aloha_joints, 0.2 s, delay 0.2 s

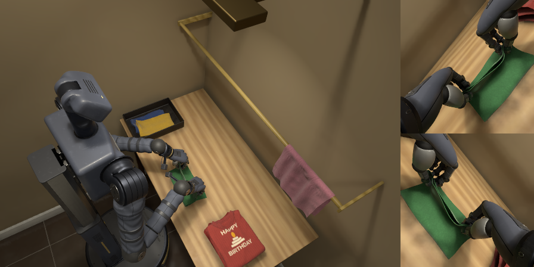R joints -19 17 -10 122 8 -64 7, 378 -195 867, -2 -1 -100, 98 19 -2, 0, tips 15 37 126, 21 51 126, 4 51 127, -13 47 122, -27 48 110. L joints 7 7 -48 104 -3 -70 22, 401 -47 868, -2 1 -100, -87 49 2, 1, tips 16 -40 123, 21 -55 125, 4 -58 125, -13 -52 122, -28 -54 109. Torso joints 837. Base. Camera -45 -696 2248, 39 44 -81, 79 -61 4
[0.118, 0.116, -0.841, 1.815, -0.051, -1.218, 0.380, 0.01, 0.016, -0.040, 0.123, 0.021, -0.055, 0.125, 0.004, -0.058, 0.125, -0.013, -0.052, 0.122, -0.028, -0.054, 0.109, -0.327, 0.293, -0.180, 2.126, 0.136, -1.121, 0.130, 0.00, 0.015, 0.037, 0.126, 0.021, 0.051, 0.126, 0.004, 0.051, 0.127, -0.013, 0.047, 0.122, -0.027, 0.048, 0.110, 0.837, 0.000, 0.000, 0.000]

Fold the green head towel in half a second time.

[0.195, 0.059, -0.823, 1.684, 0.019, -1.286, 0.346, 0.00, 0.016, -0.043, 0.122, 0.021, -0.052, 0.124, 0.004, -0.057, 0.125, -0.013, -0.053, 0.122, -0.028, -0.054, 0.109, -0.208, 0.286, -0.198, 2.017, 0.180, -1.239, 0.118, 0.00, 0.017, 0.061, 0.117, 0.019, 0.039, 0.121, 0.005, 0.043, 0.123, -0.013, 0.047, 0.122, -0.027, 0.048, 0.110, 0.837, 0.000, 0.000, 0.000]
